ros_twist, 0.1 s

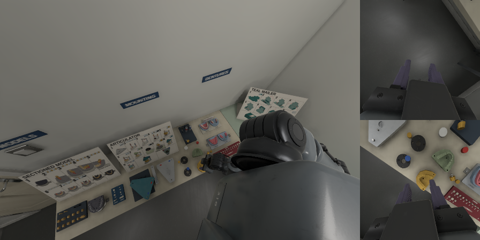R 104 -230 158, 22 2 -97, 9 -100 0, 44. L 101 230 158, 22 -2 -97, -8 -100 0, 44. Base. Camera 188 -58 991, 21 -43 -88, -90 -43 0

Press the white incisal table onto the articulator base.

right_twist: {linear: {x: 0.000, y: 0.000, z: 0.000}, angular: {x: 0.00, y: 0.00, z: 0.00}}
right_gripper: {position: 0.044}
left_twist: {linear: {x: 0.000, y: 0.000, z: 0.000}, angular: {x: 0.00, y: 0.00, z: 0.00}}
left_gripper: {position: 0.044}
cmd_vel: {linear: {x: 0.174, y: 0.110}, angular: {z: -0.63}}
